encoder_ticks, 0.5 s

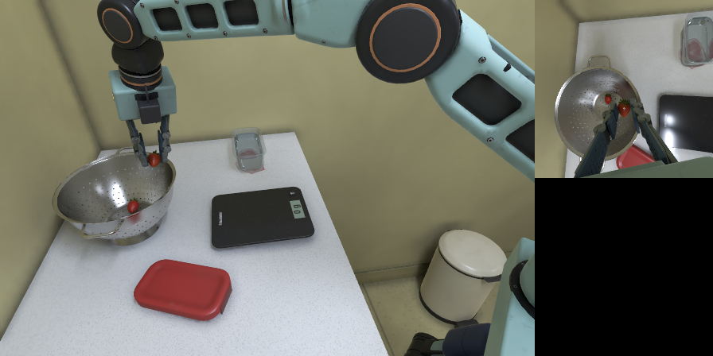R joints -19 50 -4 46 -6 68 -134, 737 171 1085, 31 -7 -95, -46 -89 -9, 26. Torso joints 370. Camera 205 463 1431, 50 -62 -60, -79 -61 -4
1833,2612,1997,2576,1979,2818,524,26,370

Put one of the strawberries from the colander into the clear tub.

1932,2585,1985,2649,1968,2773,486,26,370
